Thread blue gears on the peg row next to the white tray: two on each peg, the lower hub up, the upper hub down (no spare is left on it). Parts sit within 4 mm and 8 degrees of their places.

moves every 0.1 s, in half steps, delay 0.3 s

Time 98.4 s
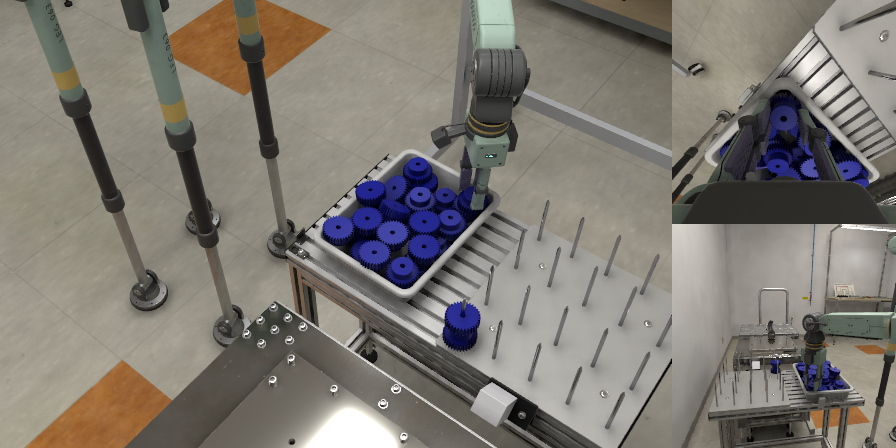C549 R541736473496600500508500400034e538664563

hold
R498486501
R498466501
R499438498
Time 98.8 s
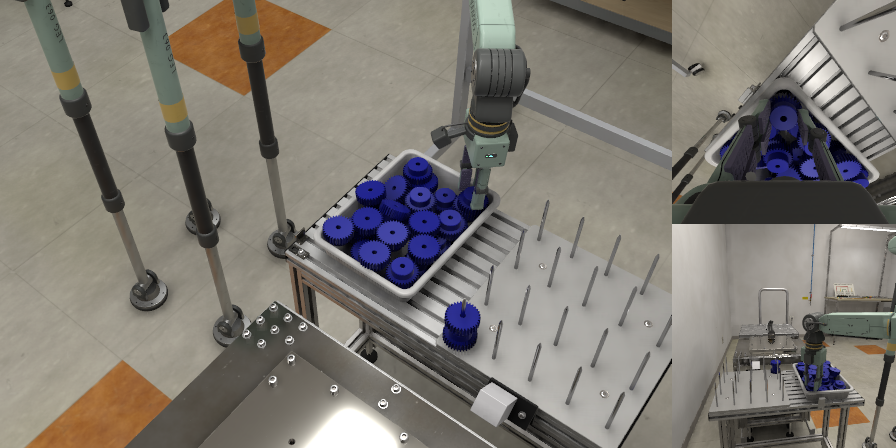C549 R541736473496600500508500400034e538664563

R502416493
R503412470501500497500
R503424444
R502450413501498497500
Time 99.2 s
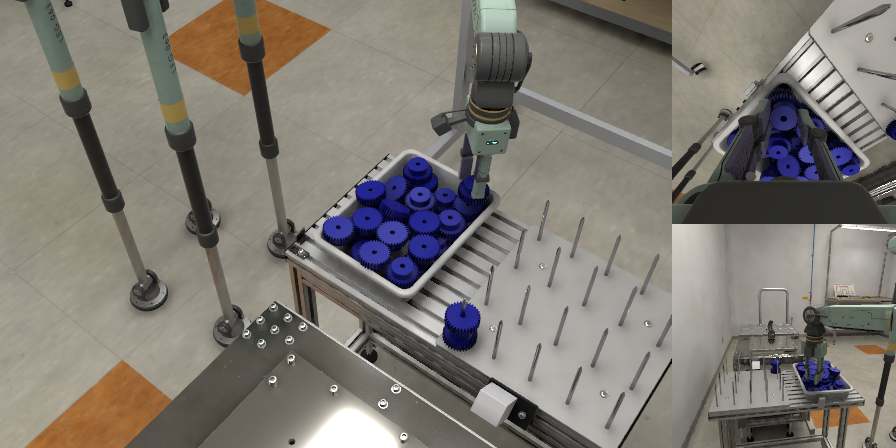C549 R541724472496600499508500400034e538658563

R502480394
R500498387499496498500
R500502387499496496500
R500502389498496494500
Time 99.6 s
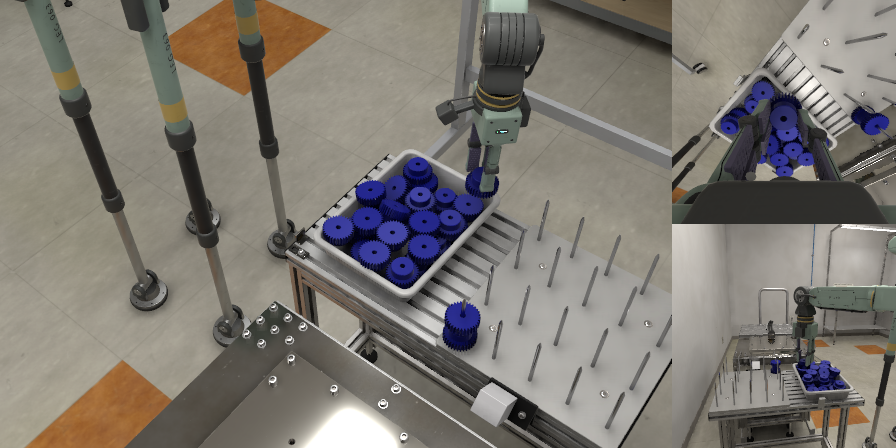C549 R541713456497600501509501400034e542652546

R501504399
R500504422499498496500
R501504449
R502502472
